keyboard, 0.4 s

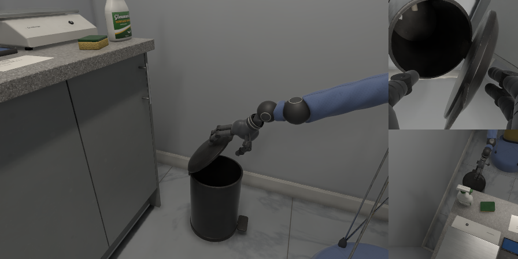R 134 569 901, -47 79 39, -86 -51 -1, 114, tips 0 -69 177, 15 67 178, -15 67 178. Camera 1060, 0 48 88, 100 0 0

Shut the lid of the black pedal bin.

> d25 f49 s13 i3 j5
